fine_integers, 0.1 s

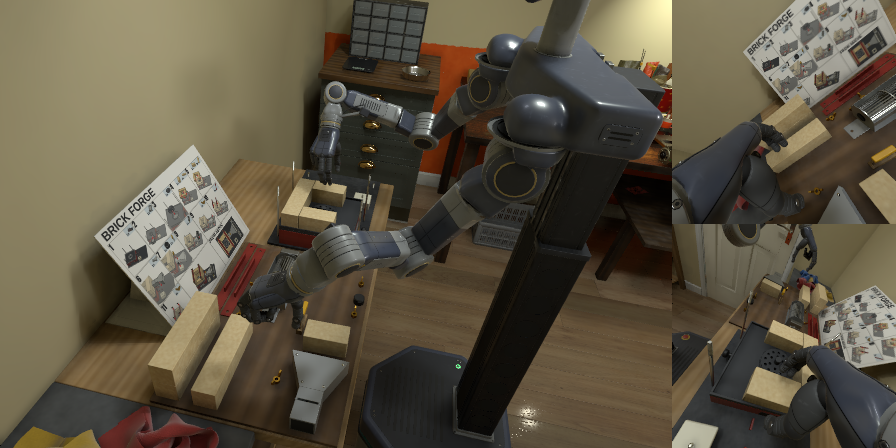R 473 -228 151, -18 1 -98, 18 98 -3, 64, tips 15 7 124, 23 86 126, 6 86 126, -10 40 66, -21 39 60. L 458 383 177, 0 0 -100, -100 2 0, 70, tips 15 -4 124, 23 -89 125, 7 -89 125, -10 -40 66, -21 -39 60. Base. Camera 276 930 832, 12 -80 -59, -98 -20 8
47253,-22825,15134,-2641,-29494,151,6424,1548,704,12409,2318,8609,12558,648,8647,12560,-965,4029,6587,-2100,3876,5981,45805,38311,17717,21998,-22350,-22,6988,1474,-450,12412,2343,-8944,12540,653,-8932,12530,-978,-4012,6587,-2104,-3861,5953,0,0,0

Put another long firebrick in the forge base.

46941,-24554,16069,-5036,-29584,195,6408,1555,648,12423,2321,8589,12558,601,8663,12561,-968,4038,6586,-2074,3866,5985,50490,38621,16767,22111,-22281,-19,7013,1482,-384,12411,2341,-8964,12539,650,-8951,12531,-984,-4046,6562,-2072,-3857,5955,-1,9,2
